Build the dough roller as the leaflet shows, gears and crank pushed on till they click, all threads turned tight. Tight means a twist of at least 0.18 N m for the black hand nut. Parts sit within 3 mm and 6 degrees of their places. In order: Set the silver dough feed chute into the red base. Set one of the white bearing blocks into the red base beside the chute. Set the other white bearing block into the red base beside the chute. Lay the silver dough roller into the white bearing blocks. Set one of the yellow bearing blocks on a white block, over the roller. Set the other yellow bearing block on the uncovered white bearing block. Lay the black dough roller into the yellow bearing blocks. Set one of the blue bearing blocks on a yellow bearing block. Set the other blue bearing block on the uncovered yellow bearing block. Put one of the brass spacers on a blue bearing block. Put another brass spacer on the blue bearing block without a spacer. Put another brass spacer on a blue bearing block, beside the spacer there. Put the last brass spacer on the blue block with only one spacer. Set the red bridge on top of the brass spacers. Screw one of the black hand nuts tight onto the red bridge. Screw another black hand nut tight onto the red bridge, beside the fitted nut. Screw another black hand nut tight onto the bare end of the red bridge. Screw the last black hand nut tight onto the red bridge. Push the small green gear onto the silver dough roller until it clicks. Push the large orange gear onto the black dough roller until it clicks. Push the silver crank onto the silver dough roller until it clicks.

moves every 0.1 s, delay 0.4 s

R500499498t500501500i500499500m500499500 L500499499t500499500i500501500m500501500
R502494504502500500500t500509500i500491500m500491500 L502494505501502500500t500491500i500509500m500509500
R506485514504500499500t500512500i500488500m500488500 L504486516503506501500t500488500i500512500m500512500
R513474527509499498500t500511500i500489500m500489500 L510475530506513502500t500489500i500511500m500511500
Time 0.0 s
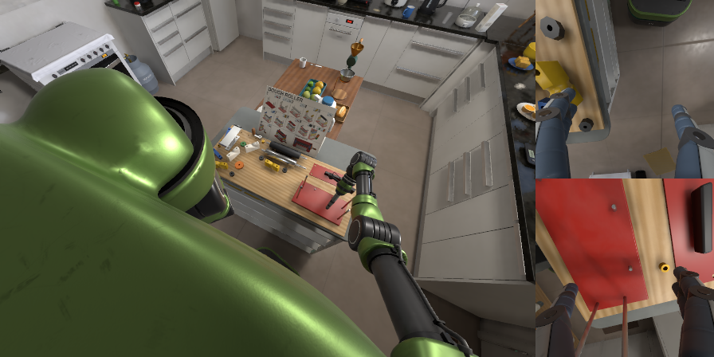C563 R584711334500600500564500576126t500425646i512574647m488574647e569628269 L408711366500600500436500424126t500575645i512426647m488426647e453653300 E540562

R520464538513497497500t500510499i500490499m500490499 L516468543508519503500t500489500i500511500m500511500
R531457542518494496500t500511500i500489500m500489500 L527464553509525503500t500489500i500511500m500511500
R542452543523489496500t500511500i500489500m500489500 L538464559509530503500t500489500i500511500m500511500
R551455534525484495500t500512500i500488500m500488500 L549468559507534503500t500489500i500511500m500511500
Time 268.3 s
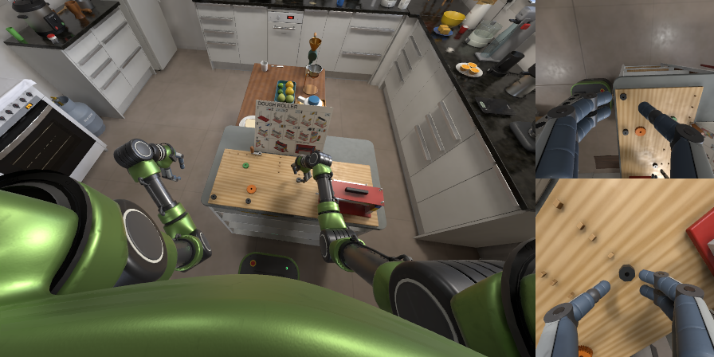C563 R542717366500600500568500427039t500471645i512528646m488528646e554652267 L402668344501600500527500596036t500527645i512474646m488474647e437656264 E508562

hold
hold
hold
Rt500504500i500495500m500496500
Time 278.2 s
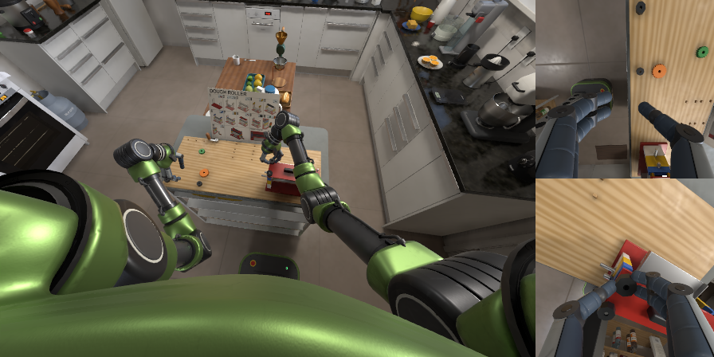C563 R503686371503600500591497541019t500481645i512517646m488519646e539635294 L402668344501600500527500596036t500527645i512474646m488474647e437656264 E508562

R501500499502556500500
R501500499502562500500
R501500499502563500500
R501500499502563500500
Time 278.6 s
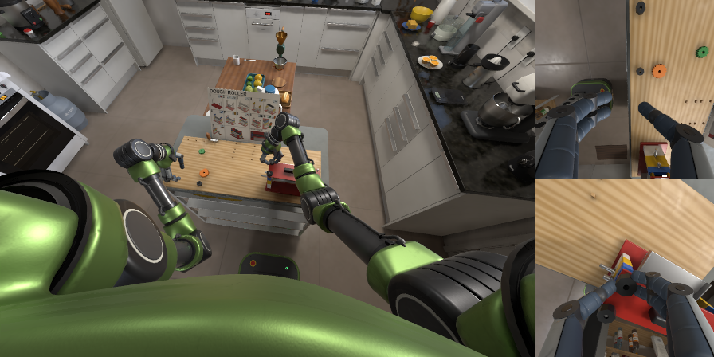C563 R503688370503600499593497536019t500481645i512517646m488518646e539635293 L402668344501600500527500596036t500527645i512474646m488474647e437656264 E508562

R501500499503563499500
R501499499503560499500
R500499499503543500500
hold
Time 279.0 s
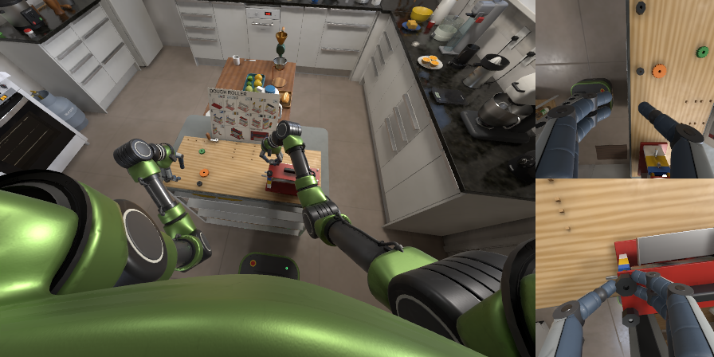C563 R503688371503600498595496470019t500481645i512517646m488518646e541643284 L402668344501600500527500596036t500527645i512474646m488474647e437656264 E508562

hold
hold
hold
hold
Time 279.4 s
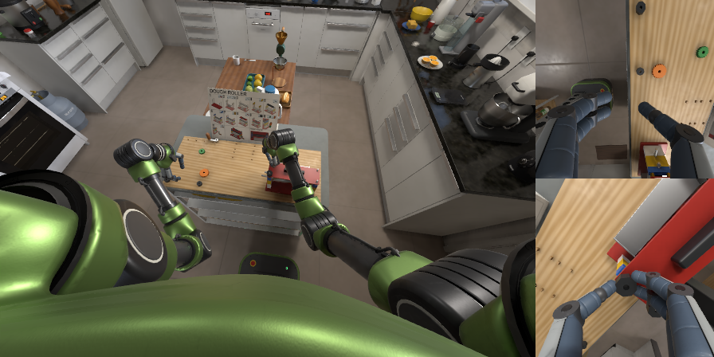C563 R503688371503600499555497417019t500482645i512517646m488518646e540646277 L402668344501600500527500596036t500527645i512474646m488474647e437656264 E508562

hold
R501499499500500502500t500505498i500495498m500495498
R501498499501500503500t500499500i500499500m500499500
Rt500498500i500501500m500501500
R501498499501497502500t500497500i500503500m500503500
R500499499500482501500t500497500i500504500m500504500
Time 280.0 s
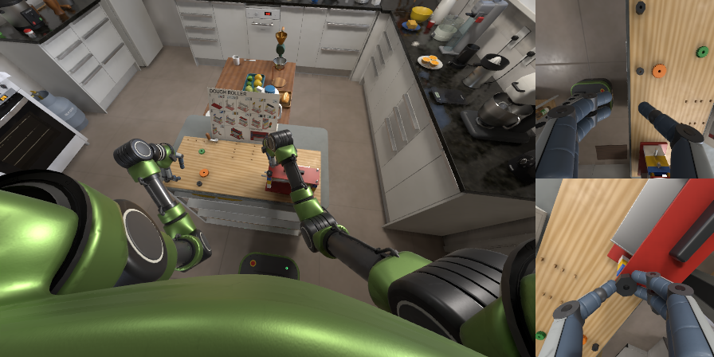C563 R503688371503600499550498413019t500482645i512518646m488518646e539646276 L402668344501600500527500596036t500527645i512474646m488474647e437656264 E508562

R500499498500464500500t500495500i500507500m500506500
R500499498500451500500t500495500i500506500
R501499499500446500500i500504500m500503500
R501499499500444501500t500498501i500501500
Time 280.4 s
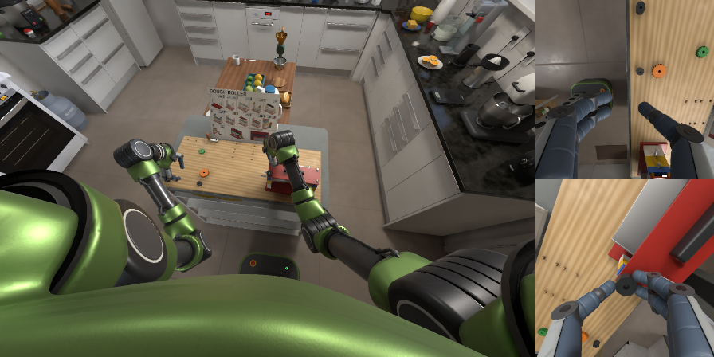C563 R503688371500600500550500414024t500479645i512520647m488520646e540647275 L402668344501600500527500596036t500527645i512474646m488474647e437656264 E508562

R503499498500447501500
R511499490500462501500
R518499484
R514499488
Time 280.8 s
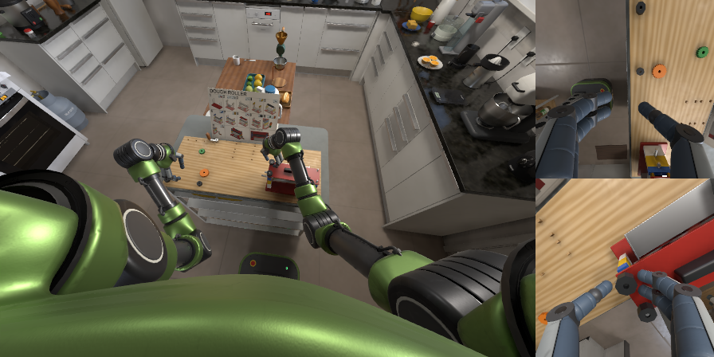C563 R503688371501600500585499447035t500474645i512526647m488526646e542645279 L402668344501600500527500596036t500527645i512474646m488474647e437656264 E508562

R504499498500499500500
R499499511
R500499518t500504499
R506499520
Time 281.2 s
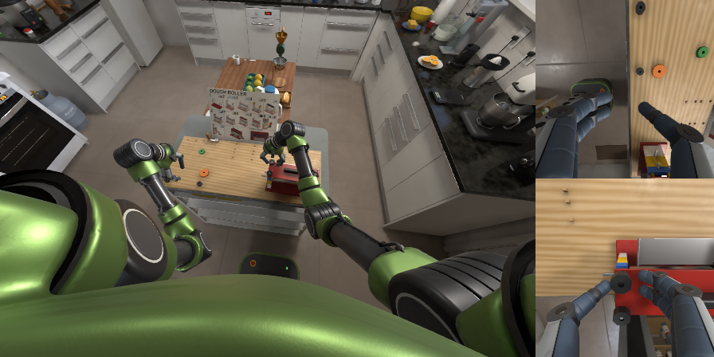C563 R505688368500600500600500493038t500471646i512526647m488526646e543643283 L402668344501600500527500596036t500527645i512474646m488474647e437656263 E508562

R508499518t500505498
R492499517
R474499515t500506498
R475498505
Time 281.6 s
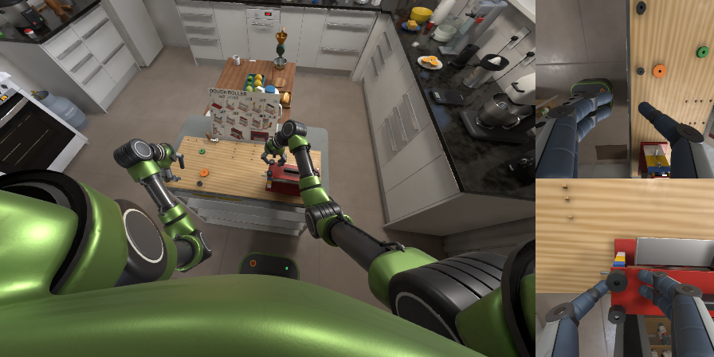C563 R506687370499600500600501495039t500470646i512526647m488526646e543642286 L402668345501600500527500596036t500527645i512474646m488474647e437656264 E508562

R490499493t500499501
R500500482
R501500476t500498501m500496500
R500500473
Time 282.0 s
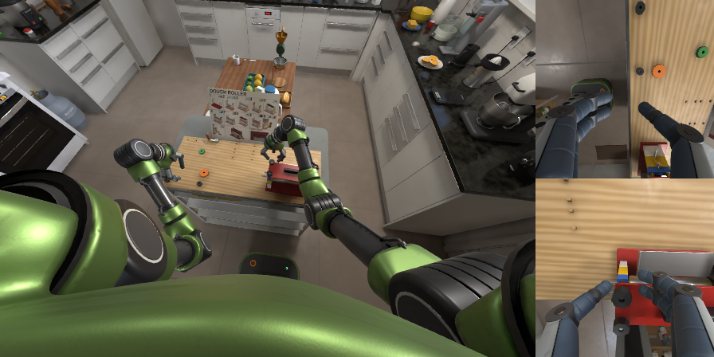C563 R503687376500600500600500494035t500474644i512526647m488526646e541638291 L402668344501600500527500596036t500527645i512474646m488474647e437656263 E508562

R500500472m500493499
R495500476m500493499
R494500480m500498499
R510499491i500495499m500501500
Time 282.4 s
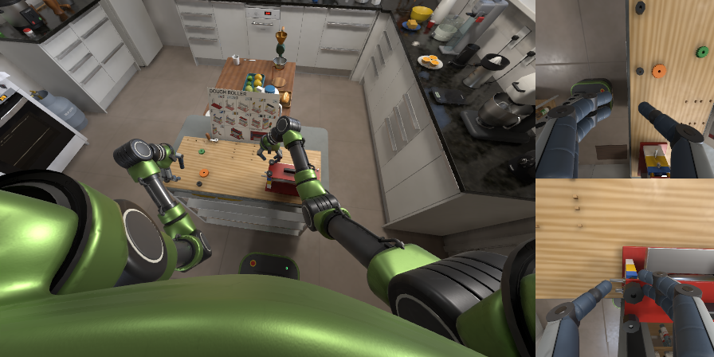C563 R500687373500600500600500494038t500473645i512526647m488531647e540639288 L402668344501600500527500596036t500527645i512474646m488474647e437656263 E508562

R529499501i500493499
R528499509i500493498
R513500513i500498500
R501500516i500501500
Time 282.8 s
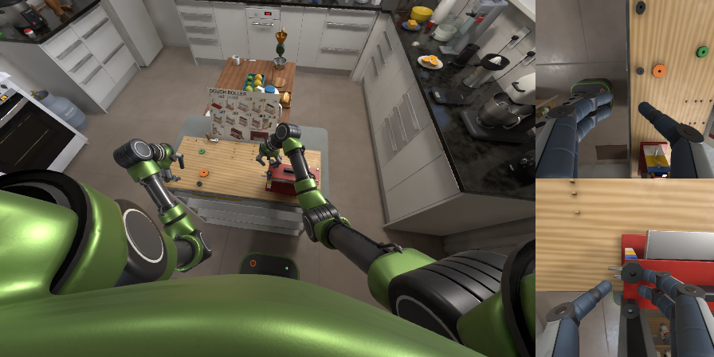C563 R499687366500600500600500494038t500473645i512532647m488525646e541643282 L402668344501600500527500596036t500527645i512474646m488474647e436656264 E508562

R501499519
R506499519
R508500517
R492499516t500504499
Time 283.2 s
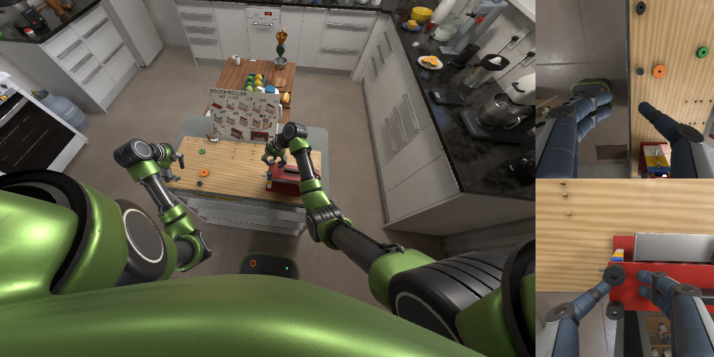C563 R506687367499600500600501494037t500471646i512524646m488526647e544644283 L402668344501600500527500596036t500527645i512474646m488474647e437656264 E508562

R475499514t500505499
R475498505t500502500
R489499493
R500500482t500499500
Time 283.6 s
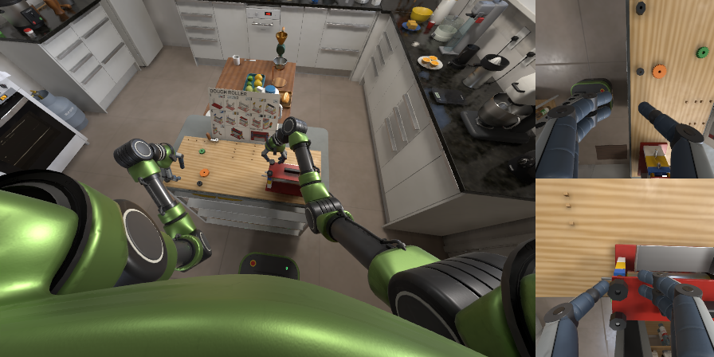C563 R507687374500600500600500494039t500470646i512526646m488526647e544640288 L403668344501600500527500596036t500527645i512474646m488474647e437656264 E508562

R500500476t500499500
R500499473m500495499
R500499473
R496499476m500493499
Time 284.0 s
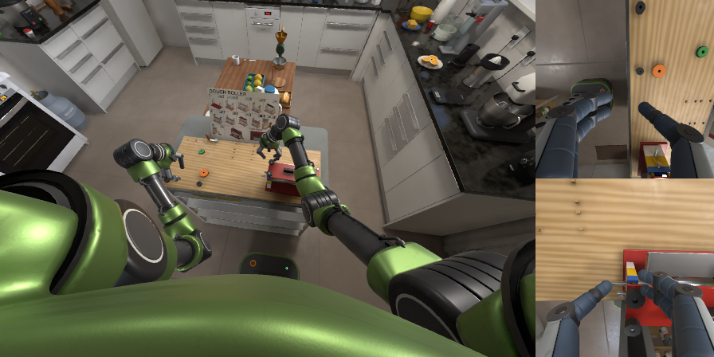C563 R500687377500600500600500494037t500474645i512526646m488529647e540637291 L402668344501600500527500596036t500527645i512474646m488474647e437656263 E508562

R494500480i500497500m500498500
R510500490
R529500500i500493499m500501500
R528499509i500493499m500501500
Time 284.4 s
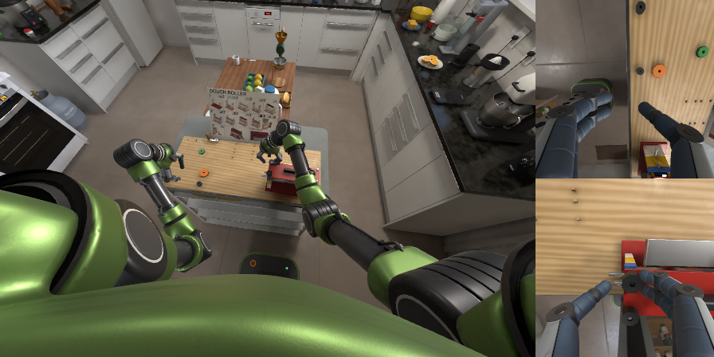C563 R500687369500600500600500494038t500473645i512529647m488527647e541642285 L402668344501600500527500596036t500527645i512474646m488474647e436656263 E508562

R513499513i500498500
R500499516i500501500
R500499519
R506499519t500503500
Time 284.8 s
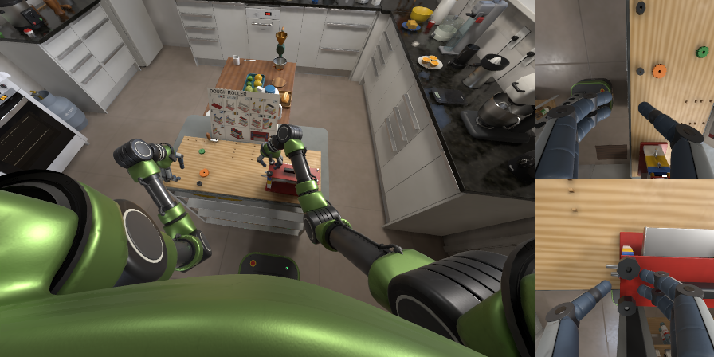C563 R503687365500600500600500494036t500473645i512527647m488525646e543644281 L402668344501600500527500596036t500527645i512474646m488474647e437656264 E508562

R508499517
R492499516t500505499
R474499514
R475499505
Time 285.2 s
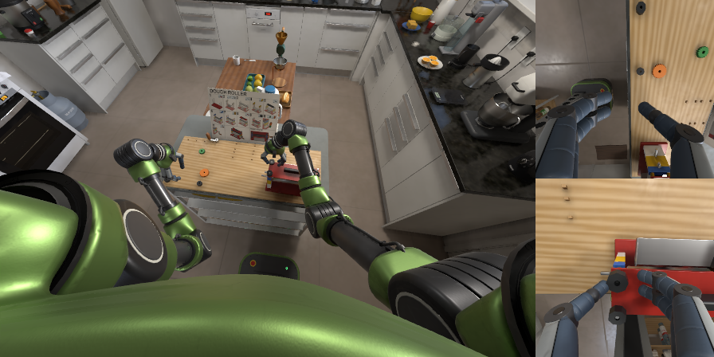C563 R506687371500600500600500494039t500470646i512526647m488526646e543642286 L402668345501600500527500596036t500527645i512474646m488474647e437656264 E508562

R489499493t500499500
R500499482
R500499477
R499499481m500495499
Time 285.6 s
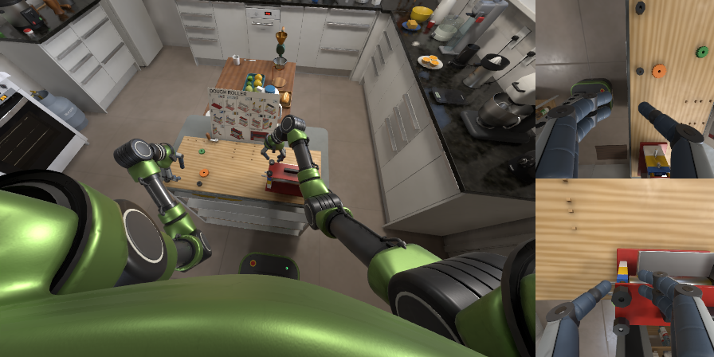C563 R503687376500600500600500494035t500474645i512526647m488526646e541638291 L402668344500600500527500596036t500527645i512474646m488474647e437656263 E508562

hold
Rm500492499
hold
Rm500492499
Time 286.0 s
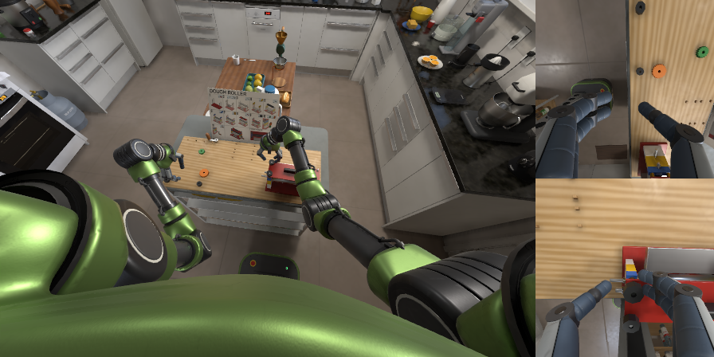C563 R501687373500600500600500494038t500473645i512526647m488531647e540639288 L402668344501600500527500596036t500527645i512474646m488474647e437656263 E508562

R499499497i500498500
R500499490m500492498
R500500482m500491498
R495500478
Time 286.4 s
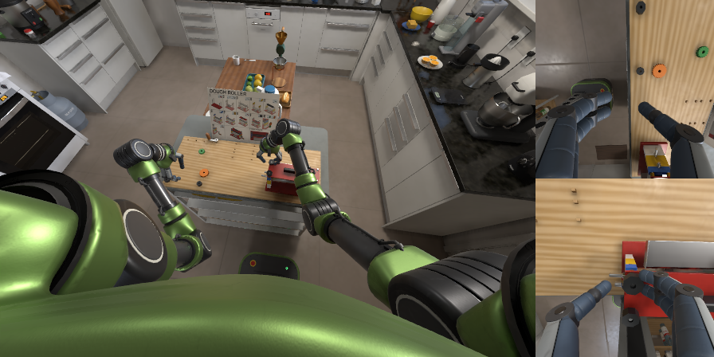C563 R500687371500600500600500494038t500473645i512528647m488529647e540641287 L402668344501600500527500596036t500527645i512474646m488474647e436656264 E508562

R494499480i500495499m500497499
R510499490i500493499m500503501
R529499500i500491498m500505501
R528500509i500492498
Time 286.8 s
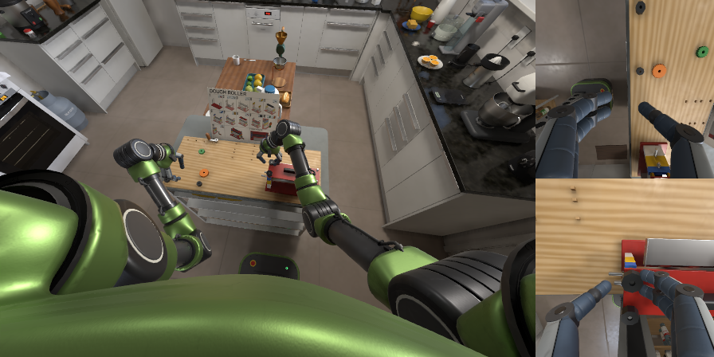C563 R500687369500600500600500494037t500473645i512529647m488524646e541642285 L402668344501600500527500596036t500527645i512474646m488474647e436656263 E508562

R513500513i500499499
R501499516i500502500
R500499519i500503501
R506499519t500503500
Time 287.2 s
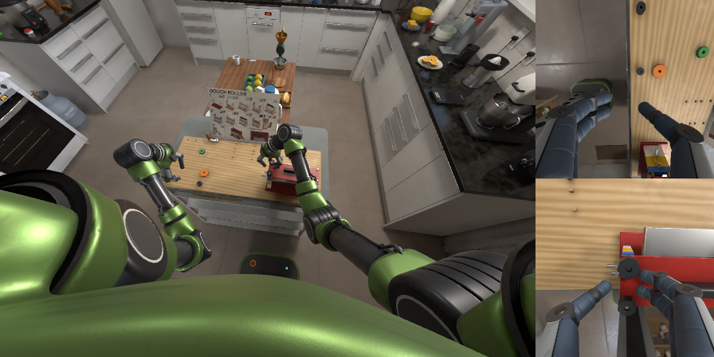C563 R503687366500600500600500494035t500473645i512525647m488524646e543644282 L402668344501600500527500596036t500527645i512474646m488474647e437656264 E508562

R508500517
R493499516t500504499
R474499514t500505499
R474498505t500503500
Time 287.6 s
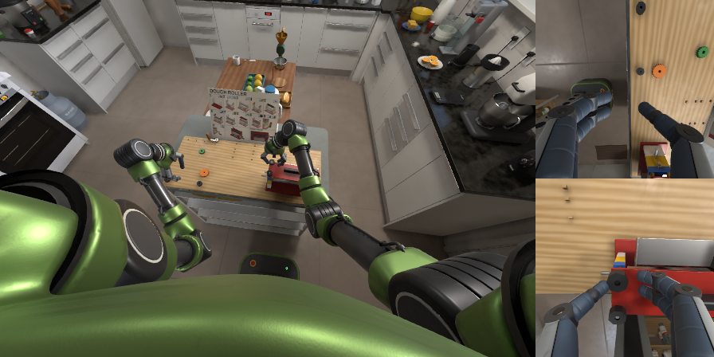C563 R506687371500600500600500494038t500470646i512525646m488526646e543642286 L402668345501600500527500596036t500527645i512474646m488474647e437656264 E508562

R489499493t500500501
R500499482t500499500
R501500476
R500499473m500496500
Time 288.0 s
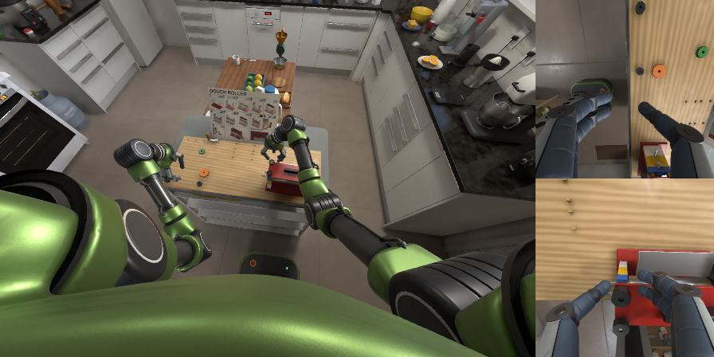C563 R503688376500600500600500494035t500473645i512526647m488526646e541638291 L402668344500600500527500596036t500527645i512474646m488474647e437656263 E508562

R500500472m500493499
R495499475m500493499
R493500480m500498499
R510499490i500495499m500501500
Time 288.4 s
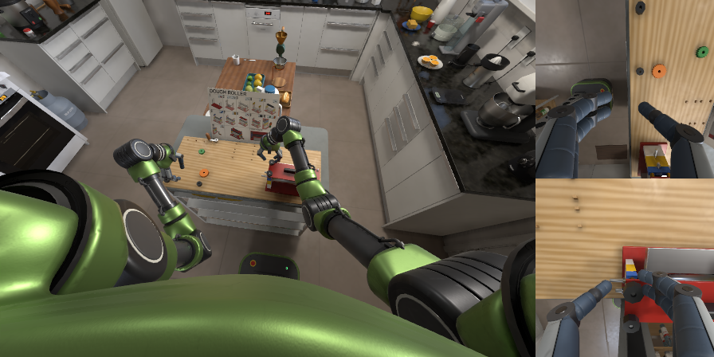C563 R501687373500600500600500494038t500473645i512526647m488531647e540639288 L402668344501600500527500596036t500527645i512474646m488474647e437655263 E508562

R529500501i500493498
R529500509i500493498
R513500513i500498500
R501499516i500501501
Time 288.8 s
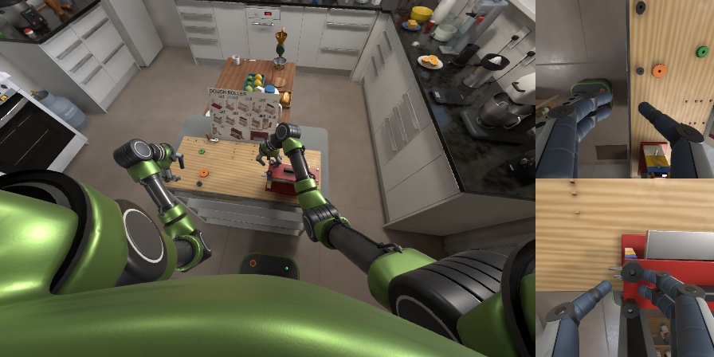C563 R499687366500600500600500494038t500473645i512532647m488525646e541643282 L402668344501600500527500596036t500527645i512474646m488474647e436656264 E508562

R500499519
R506499519
R508499517t500504500
R493499516
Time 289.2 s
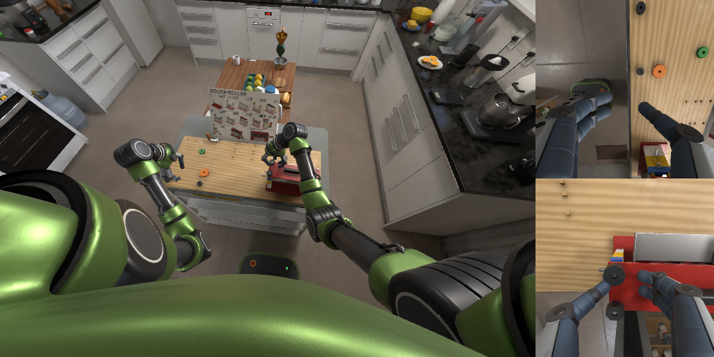C563 R506688367499600500600501494037t500471645i512525646m488526646e544644283 L402668344501600500527500596036t500527645i512474646m488474647e437656264 E508562

R474499514
R475498504
R489499493t500500499
R500499482t500499500
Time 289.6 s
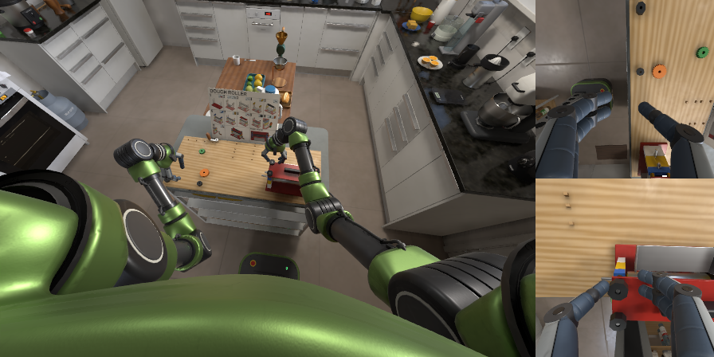C563 R507687374500600500600500494039t500470646i512526647m488526646e544640288 L403668344501600500527500596036t500527645i512474646m488474647e437656264 E508562

R500500476
R500499473m500495499
R500500473m500493499
R496499476m500493499
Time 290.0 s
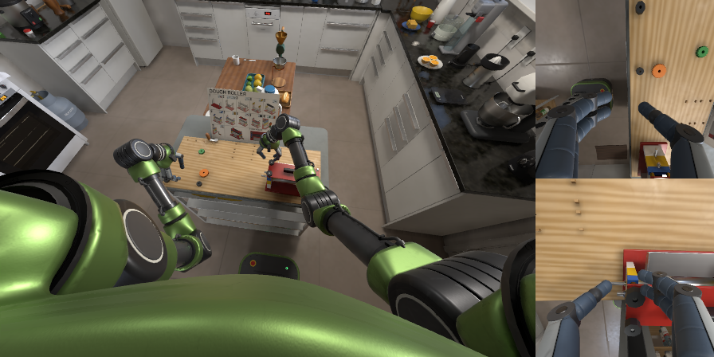C563 R500687376500600500600500494037t500474646i512526647m488529647e540637291 L402668344501600500527500596036t500527645i512474646m488474647e437656263 E508562

R494500480i500497499m500498500
R510499490i500495499m500501500
R529500500i500493499
R528499509i500493499
